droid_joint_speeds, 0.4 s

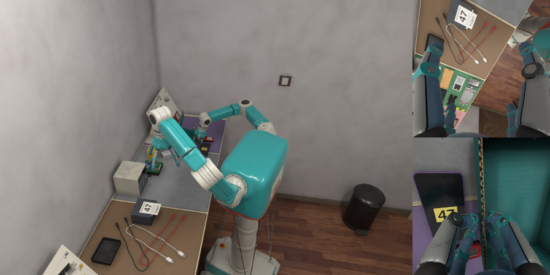R joints 71 63 -73 100 79 -68 78, 525 -272 64, 25 10 -96, 88 -43 18, 2, tips 0 -8 122, 7 0 123, 0 8 123, -8 0 123. L joints 2 144 27 80 -35 115 -72, 295 396 500, 0 0 -100, 0 -100 0, 126, tips 0 73 123, 73 0 123, 0 -73 123, -73 0 123. Torso joints 458. Base. Camera -325 1164 1319, 38 -71 -59, -87 -49 2

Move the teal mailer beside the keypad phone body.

[-0.04, -0.01, 0.06, -0.53, 0.20, 0.04, -0.58, 1.00, 0.000, 0.000, 0.000, 0.000, 0.003, 0.000, 0.000, 0.000, 0.000, 0.000, 0.003, 0.000, 0.00, 0.00, 0.00, 0.00, 0.00, 0.00, 0.00, 0.00, 0.000, 0.000, 0.000, 0.000, 0.000, 0.000, 0.000, 0.000, 0.000, 0.000, 0.000, 0.000, 0.000, 0.000, 0.000, 0.000]
